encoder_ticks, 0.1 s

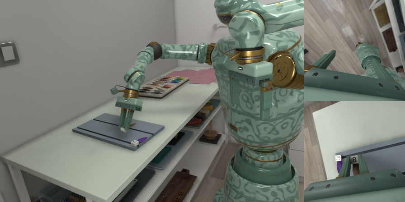R joints 115 29 -110 93 -112 58 15, 632 -72 78, 37 30 -88, 62 -78 0, 22. L joints 28 128 7 132 163 -98 67, 337 334 250, -4 0 -100, 1 -100 0, 110. Torso joints 195. Base. Camera 704 827 490, -21 -92 -33, -96 25 -10
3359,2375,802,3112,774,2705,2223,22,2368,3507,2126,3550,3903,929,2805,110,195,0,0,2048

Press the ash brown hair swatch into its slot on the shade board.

3387,2481,778,3199,729,2719,2288,0,2369,3507,2126,3550,3904,929,2805,110,195,0,0,2048
